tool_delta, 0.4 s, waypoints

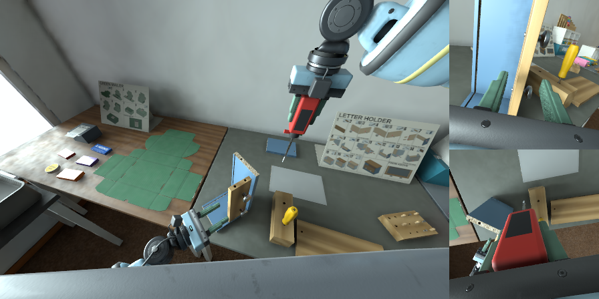R 208 224 349, 0 100 0, 97 0 -24, 42. L -13 517 213, 84 0 54, 54 -1 -84, 46. Base. Head -3 45. Camera 1421, 0 70 71, 100 0 0

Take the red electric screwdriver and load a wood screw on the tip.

R489423467501500500490 L500500500 B500500500
